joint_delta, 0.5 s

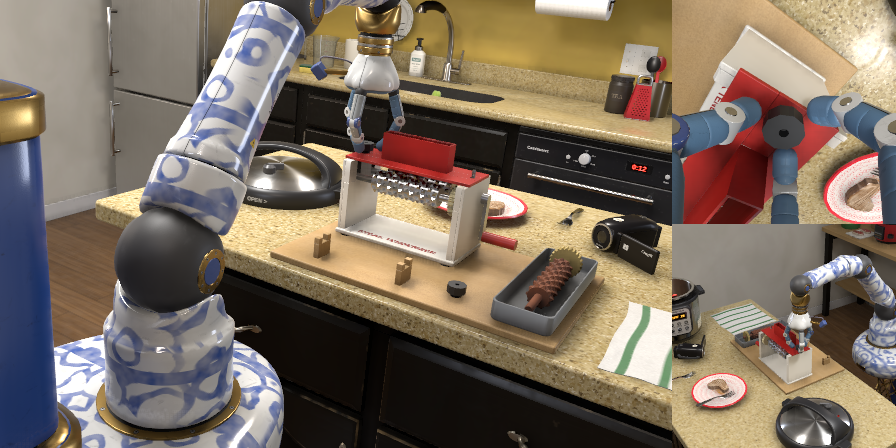R joints -7 34 1 59 -1 87 4, 599 71 168, 0 -1 -100, 100 7 0, 35, tips 0 -25 146, 22 13 146, -22 14 146. Torso joints 494. Base. Camera -429 -481 438, 81 47 -34, 53 -85 8

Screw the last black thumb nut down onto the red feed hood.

R517489516332491676393509t500495500i503503500m496501500 B500500500
